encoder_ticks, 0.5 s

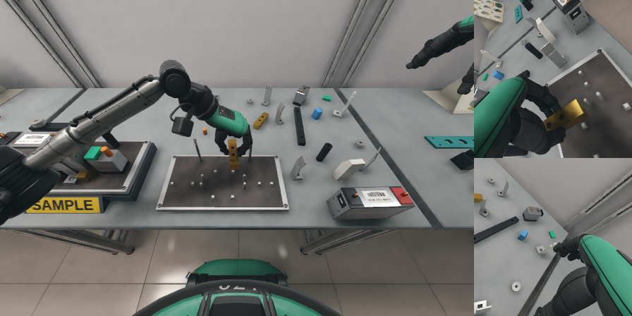R joints 76 83 -40 97 89 -82 2, 493 -438 274, 0 0 -100, 98 18 0, 96, tips 15 -12 123, 21 106 124, 4 106 125, -13 107 122, -28 104 102. L joints 68 39 -59 114 84 -74 -19, 419 10 102, 1 2 -100, -9 100 2, 19, tips 15 -29 124, 23 -63 125, 6 -63 126, -10 -43 56, -22 -42 51. Torso joints 240. Base. Head 0 45. Camera 136 0 435, 61 0 -79, 0 -100 0
2918,2988,1591,3148,3064,1112,2076,96,15,-12,123,21,106,124,4,106,125,-13,107,122,-28,104,102,2822,2493,1377,3341,3003,1203,1830,19,15,-29,124,23,-63,125,6,-63,126,-10,-43,56,-22,-42,51,240,0,0,2048,2049,2557

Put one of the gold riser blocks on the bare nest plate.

2918,2988,1591,3148,3064,1112,2076,96,15,-12,123,21,106,124,4,106,125,-13,107,122,-28,104,102,2794,2465,1338,3421,2966,1209,1859,4,16,-49,118,23,-53,122,6,-53,121,-10,-43,56,-21,-41,52,240,0,0,2048,2049,2557
